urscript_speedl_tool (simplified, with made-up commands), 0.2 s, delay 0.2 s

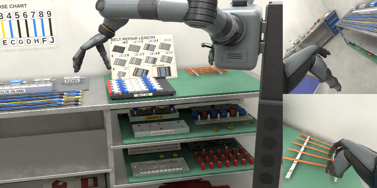R 440 516 2177, -9 99 13, 18 -11 98, 4, tips 17 32 108, 25 61 109, 6 44 75, -13 40 66. L -194 295 1262, 0 100 0, 100 0 4, 96, tips 17 13 122, 29 -106 123, 6 -107 125, -18 -107 121. Base. Camera 598, -1 31 95, 100 3 0

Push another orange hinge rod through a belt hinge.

right: speedl(in_tool([-0.003, 0.000, 0.011, 0.00, 0.00, 0.00]), a=5)
right: rq_move(245)
right: set_thumb([0.000, 0.000, 0.000])
right: set_index([0.000, 0.000, 0.000])
right: set_middle([0.000, 0.000, 0.000])
right: set_ring([0.000, 0.000, 0.000])
left: speedl(in_tool([0.000, 0.000, 0.000, 0.00, 0.00, 0.00]), a=5)
left: rq_move(0)
left: set_thumb([0.000, 0.000, 0.000])
left: set_index([0.000, 0.000, 0.000])
left: set_middle([0.000, 0.000, 0.000])
left: set_ring([0.000, 0.000, 0.000])
set_base([0.000, 0.000, 0.00])
